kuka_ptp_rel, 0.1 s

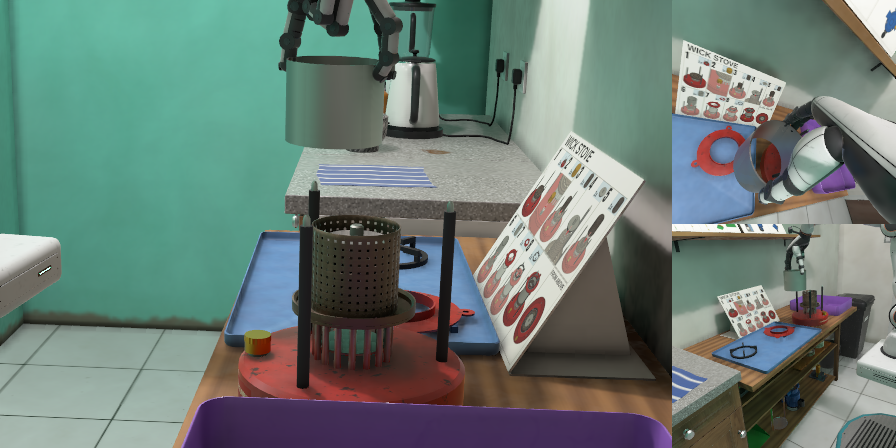R joints 1 8 78 -31 70 1, 684 -30 387, -1 1 -100, 95 -32 -1, 127, tips 22 -7 177, 34 142 178, 9 141 178, -14 60 80, -31 59 73. Torso joints 446. Camera 901 -1369 492, -15 96 -24, 99 16 3

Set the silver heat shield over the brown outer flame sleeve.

PTP_REL {A1 2.48, A2 1.71, A3 -2.74, A4 1.50, A5 0.73, A6 -3.25}
GRIP(112.5)
